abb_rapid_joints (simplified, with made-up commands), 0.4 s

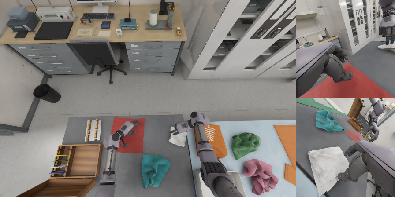R joints 7 11 68 51 -91 -113, 345 -246 849, -2 10 -99, -25 96 10, 69, tips 14 12 124, 24 90 127, 5 102 126, -11 41 66, -27 38 60. L joints -13 -4 92 54 -48 -51, 374 82 890, 8 -47 -88, -86 42 -30, 43, tips 15 -18 124, 23 -76 125, 5 -76 125, -11 -40 66, -27 -37 59. Torso joints 687. Base. Camera 220 -2 1777, 41 -1 -91, -3 -100 0
T_ROB_R: MoveAbsJ [7.2,10.8,68.0,51.3,-91.4,-113.3], v10, fine, tool0;
T_ROB_R: g_MoveTo 68.9;
T_ROB_R: Set_thumb [14.0,12.1,124.4];
T_ROB_R: Set_index [24.4,90.3,126.5];
T_ROB_R: Set_middle [5.0,101.7,126.0];
T_ROB_R: Set_ring [-11.4,40.5,65.7];
T_ROB_R: Set_little [-27.1,37.7,59.5];
T_ROB_L: MoveAbsJ [-13.3,-4.4,91.7,53.5,-47.7,-50.8], v10, fine, tool0;
T_ROB_L: g_MoveTo 43.0;
T_ROB_L: Set_thumb [14.7,-18.1,124.3];
T_ROB_L: Set_index [23.1,-76.2,124.9];
T_ROB_L: Set_middle [5.0,-76.1,125.2];
T_ROB_L: Set_ring [-11.3,-39.9,65.6];
T_ROB_L: Set_little [-27.0,-37.3,59.1];
Set_torso [686.7];
Set_base [0.0,0.0,0.0];

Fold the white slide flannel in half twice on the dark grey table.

T_ROB_R: MoveAbsJ [7.0,10.8,68.2,50.7,-91.3,-113.1], v10, fine, tool0;
T_ROB_R: g_MoveTo 72.2;
T_ROB_R: Set_thumb [14.1,12.6,124.6];
T_ROB_R: Set_index [24.7,95.3,126.5];
T_ROB_R: Set_middle [5.0,104.0,125.8];
T_ROB_R: Set_ring [-11.4,40.6,65.0];
T_ROB_R: Set_little [-27.1,37.4,59.5];
T_ROB_L: g_MoveTo 43.1;
T_ROB_L: Set_thumb [14.8,-18.2,124.3];
T_ROB_L: Set_index [23.6,-76.2,124.9];
T_ROB_L: Set_middle [5.0,-76.1,125.1];
T_ROB_L: Set_ring [-11.6,-39.5,65.2];
T_ROB_L: Set_little [-27.3,-37.3,59.2];
Set_base [0.0,-0.1,0.0];
